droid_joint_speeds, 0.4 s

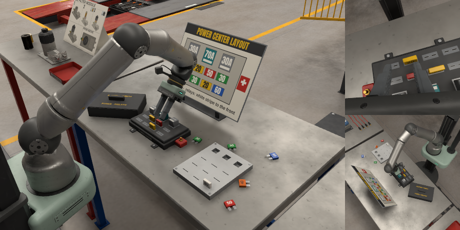R joints 39 47 38 90 -19 93 -150, 457 -105 94, -63 14 -76, 37 92 -14, 35. Torso joints 521. Base. Camera -341 -796 767, 66 52 -54, 59 -80 -5

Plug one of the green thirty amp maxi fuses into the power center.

[0.02, -0.19, -0.39, -0.14, 0.01, -0.31, 0.92, 0.63, 0.000, 0.000, 0.000, 0.000]
